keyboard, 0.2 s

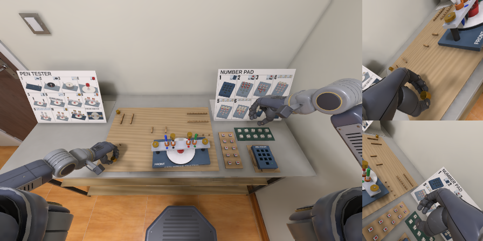R 293 415 331, 0 100 0, -38 0 93, 18, tips 15 30 124, 24 64 125, 6 63 126, -10 41 66, -22 39 59. L -323 626 264, -1 100 0, -34 0 -94, 15, tips 15 -30 124, 23 -59 125, 6 -60 125, -10 -40 59, -21 -40 54. Base. Head 0 52. Camera 676, 0 79 62, 100 0 0

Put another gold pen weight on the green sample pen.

R> x1 L> d20 r19 w2 x15 thumb -1 -2 0 middle 0 1 -1 ring 0 -1 -2 little 0 0 -1
